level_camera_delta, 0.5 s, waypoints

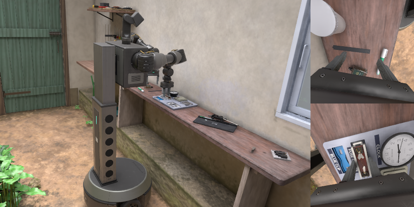R 135 668 2131, 0 100 -1, 85 0 53, 36. L 7 622 2349, 0 100 0, -95 0 -30, 91. Base. Camera 1516, 2 33 94, 100 -6 0

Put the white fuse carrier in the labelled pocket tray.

R500511500500500500494 L500500500 B500500500
